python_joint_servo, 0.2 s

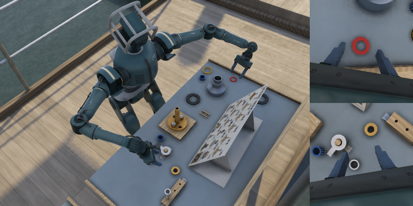R joints 100 66 -104 95 -69 60 -36, 518 -289 118, 25 43 -87, 86 -51 0, 61. L joints 85 75 -103 51 -52 93 -123, 392 556 44, -4 -53 -84, -100 8 0, 72. Torso joints 371. Base. Camera 1083 -711 1458, -50 39 -78, 67 74 -7
right.servo_j([1.745, 1.148, -1.820, 1.659, -1.209, 1.040, -0.627])
right.gripper.move(0.061)
left.servo_j([1.484, 1.311, -1.805, 0.885, -0.901, 1.618, -2.149])
left.gripper.move(0.072)
torso.move(0.371)
base.move(0.000, 0.000, 0.000)

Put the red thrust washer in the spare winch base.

left.servo_j([1.442, 1.309, -1.807, 0.915, -0.879, 1.575, -2.152])
